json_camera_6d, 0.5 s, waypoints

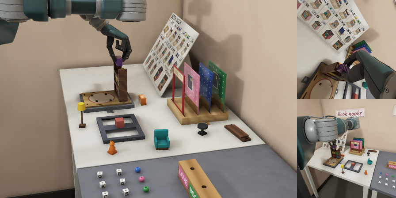R -116 -161 1588, 4 97 22, 98 -8 17, 17, tips 16 30 125, 23 61 126, 7 62 125, -10 42 56, -22 42 51. Base. Camera 1462, 1 -92 -40
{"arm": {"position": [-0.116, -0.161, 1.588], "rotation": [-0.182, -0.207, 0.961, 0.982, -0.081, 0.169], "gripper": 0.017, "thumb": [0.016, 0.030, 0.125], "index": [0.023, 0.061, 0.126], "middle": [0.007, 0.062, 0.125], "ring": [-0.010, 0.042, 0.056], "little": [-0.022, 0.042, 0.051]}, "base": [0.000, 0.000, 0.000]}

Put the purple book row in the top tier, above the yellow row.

{"arm": {"position": [-0.116, -0.139, 1.598], "rotation": [-0.184, -0.196, 0.963, 0.982, -0.079, 0.171], "gripper": 0.002, "thumb": [0.018, 0.048, 0.119], "index": [0.021, 0.049, 0.122], "middle": [0.006, 0.055, 0.122], "ring": [-0.010, 0.043, 0.056], "little": [-0.021, 0.041, 0.051]}, "base": [-0.001, 0.000, 0.000]}
